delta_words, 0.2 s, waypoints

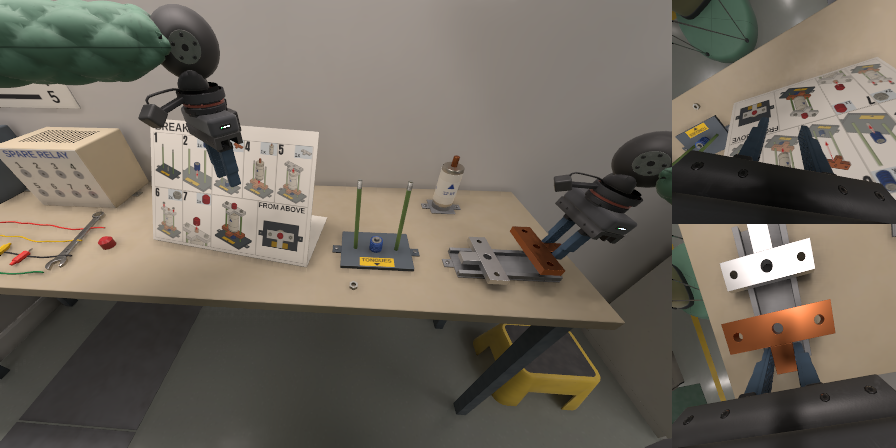R 468 384 378, -21 98 1, 6 0 100, 28. L -214 240 436, 0 100 0, -72 0 69, 42. Camera 453, 0 64 77, 100 0 0

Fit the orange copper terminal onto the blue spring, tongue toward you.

R left 21 up 29 away 2 tipaway 0 close 28 L right 0
